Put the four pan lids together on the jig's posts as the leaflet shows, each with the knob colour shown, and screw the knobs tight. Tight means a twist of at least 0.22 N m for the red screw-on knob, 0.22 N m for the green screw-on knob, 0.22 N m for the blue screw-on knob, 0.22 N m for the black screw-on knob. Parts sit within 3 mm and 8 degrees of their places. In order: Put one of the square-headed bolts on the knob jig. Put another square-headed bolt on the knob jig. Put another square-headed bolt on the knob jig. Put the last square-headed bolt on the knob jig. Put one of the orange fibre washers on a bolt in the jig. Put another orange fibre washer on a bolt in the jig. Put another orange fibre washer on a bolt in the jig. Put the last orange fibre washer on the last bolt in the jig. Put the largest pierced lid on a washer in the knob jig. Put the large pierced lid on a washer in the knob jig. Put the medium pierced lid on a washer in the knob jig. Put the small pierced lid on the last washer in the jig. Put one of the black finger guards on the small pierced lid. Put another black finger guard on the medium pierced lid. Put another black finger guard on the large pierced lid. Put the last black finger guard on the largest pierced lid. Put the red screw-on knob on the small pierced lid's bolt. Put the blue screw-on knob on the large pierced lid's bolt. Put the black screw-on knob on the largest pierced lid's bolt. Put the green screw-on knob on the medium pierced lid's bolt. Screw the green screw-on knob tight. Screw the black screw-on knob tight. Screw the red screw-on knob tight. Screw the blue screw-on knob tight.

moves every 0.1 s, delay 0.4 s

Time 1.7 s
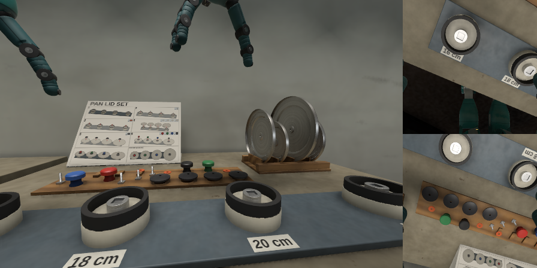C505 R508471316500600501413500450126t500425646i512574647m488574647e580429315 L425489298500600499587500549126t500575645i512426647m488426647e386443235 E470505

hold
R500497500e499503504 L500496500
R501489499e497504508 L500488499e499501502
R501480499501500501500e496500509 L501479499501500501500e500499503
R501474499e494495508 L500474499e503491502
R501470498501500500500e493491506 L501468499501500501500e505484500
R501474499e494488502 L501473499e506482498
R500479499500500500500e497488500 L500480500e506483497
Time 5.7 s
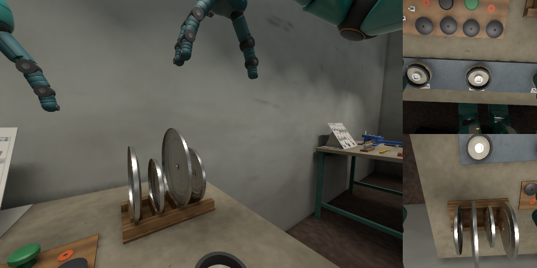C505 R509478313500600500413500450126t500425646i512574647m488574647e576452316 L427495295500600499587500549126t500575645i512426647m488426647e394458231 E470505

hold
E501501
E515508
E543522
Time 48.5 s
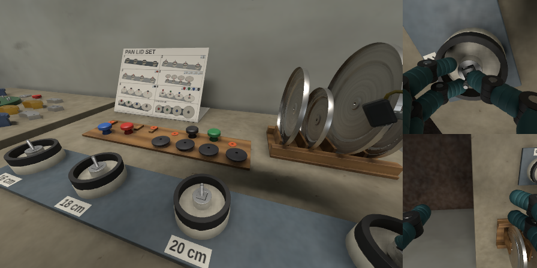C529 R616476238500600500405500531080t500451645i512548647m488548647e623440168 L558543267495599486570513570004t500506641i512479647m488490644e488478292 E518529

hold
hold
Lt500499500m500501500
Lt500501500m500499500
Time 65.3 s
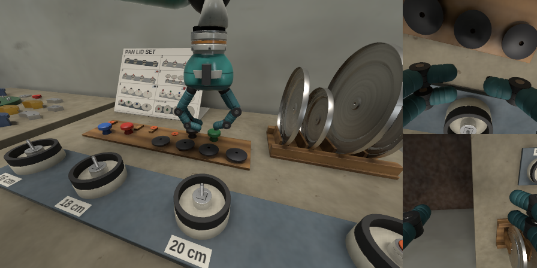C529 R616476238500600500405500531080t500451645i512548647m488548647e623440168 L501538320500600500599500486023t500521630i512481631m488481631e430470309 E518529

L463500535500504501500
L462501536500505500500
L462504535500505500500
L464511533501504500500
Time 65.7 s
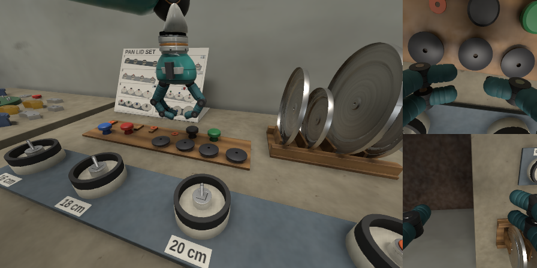C529 R616476238500600500405500531080t500451645i512548647m488548647e623440168 L485538336501600500598499478023t500521630i512481631m488481631e417469307 E518529

L468517530501504500500
L476517523
L486512515501502500500
L493507506
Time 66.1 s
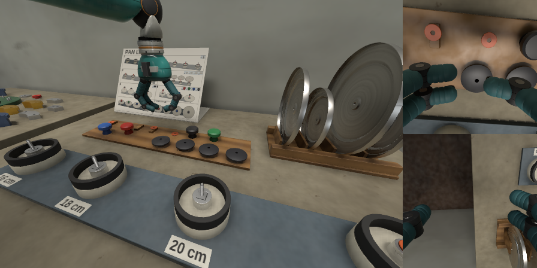C529 R616476238500600500405500531080t500451645i512548647m488548647e623440168 L469540352501600499596499472023t500521630i512481631m488481631e411469305 E518529

hold
L500500500
hold
hold
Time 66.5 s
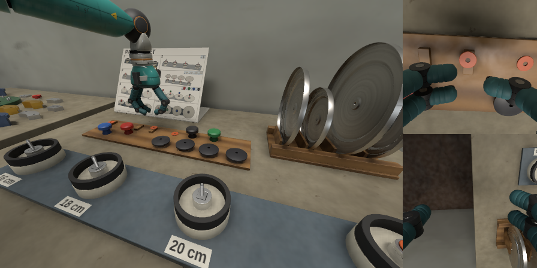C529 R616476238500600500405500531080t500451645i512548647m488548647e623440168 L460546360501600500595499468023t500521630i512481631m488481631e411473305 E518529

L500505501
L500512501
L500522500
L500528500
L500524500
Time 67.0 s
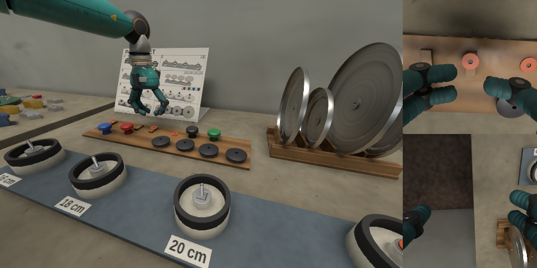C529 R616476238500600500405500531080t500451645i512548647m488548647e623440168 L459546361501600500595499468023t500521630i512481631m488481631e411473305 E518529

L500515500500500501500
L500508500
hold
hold
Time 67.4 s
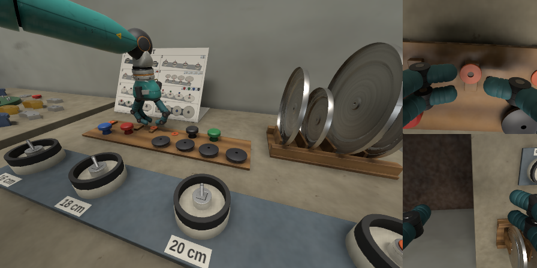C529 R616476238500600500405500531080t500451645i512548647m488548647e623440168 L460556361501600500595499468023t500521630i512481631m488481631e412478305 E518529

L500500500
Lt500495500i500504500m500504500
Lt500494500i500505500m500505500
Lt500494500i500505500m500505500
Lt500496500i500505500m500505500
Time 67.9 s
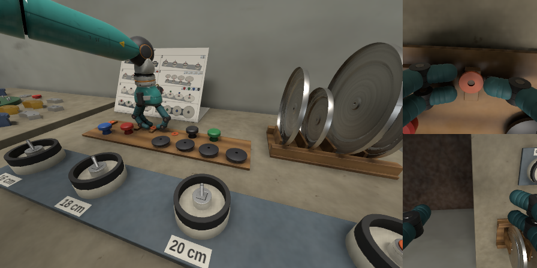C529 R616476238500600500405500531080t500451645i512548647m488548647e623440168 L459559361500600500595500468023t500521630i512481631m488481631e414480305 E518529

Lt500501500i500501500m500501500
Lt500500498i500501499m500502498
Lt500498498i500502499m500503498
Lt500497498i500501499
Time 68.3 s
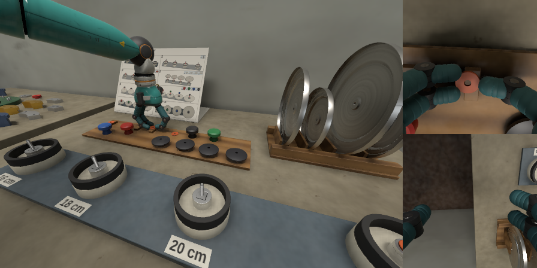C529 R616476238500600500405500531080t500451645i512548647m488548647e623440168 L460559361500600500595500468015t500516630i512485631m488484631e414480305 E518529

Li500502499
Lt500497499
hold
L500499500
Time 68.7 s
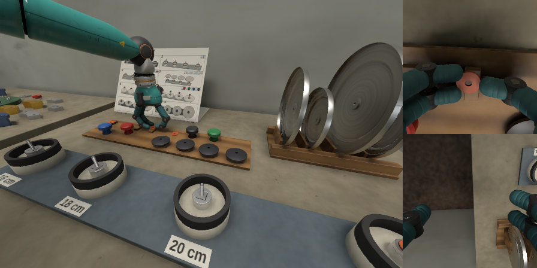C529 R616476238500600500405500531080t500451645i512548647m488548647e623440168 L459559361500600500595500468014t500517629i512486630m488485630e414480305 E518529

L500494500
L500486500
L501473499
L503464495e493478500
L508462486500498499500
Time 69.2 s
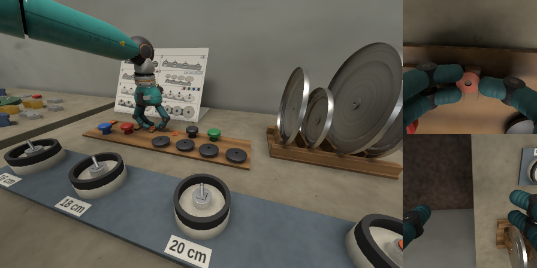C529 R616476238500600500405500531080t500451645i512548647m488548647e623440168 L459559361500600500595500468014t500516629i512486630m488485630e414480305 E518529

L513466476499496500500
L518478467499494500500
L522489459500493500500
L523496456500493500500
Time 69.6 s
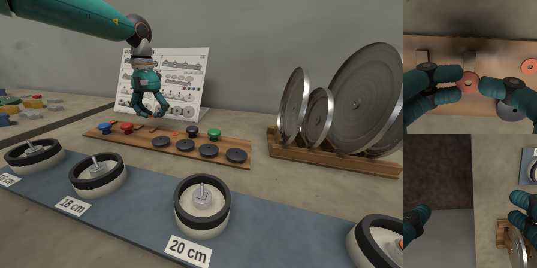C529 R616476238500600500405500531080t500451645i512548647m488548647e623440168 L461546359500600501595500468014t500516629i512486630m488485630e411474305 E518529

L524498457499493500500
L525500456499493500500
L525500456499493499500
L524500456499493499500
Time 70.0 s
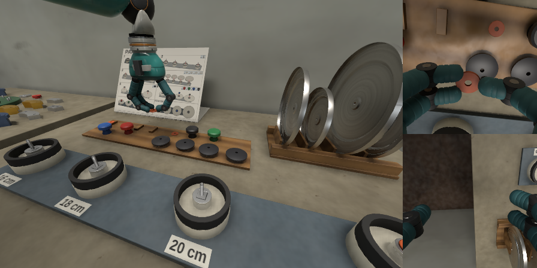C529 R616476238500600500405500531080t500451645i512548647m488548647e623440168 L469538343500600501597500477013t500516629i512486630m488485630e406467303 E518529

L524500456499493500500
L524501456500493500500e517500506
L524501455500492500500
L524501455499492500500
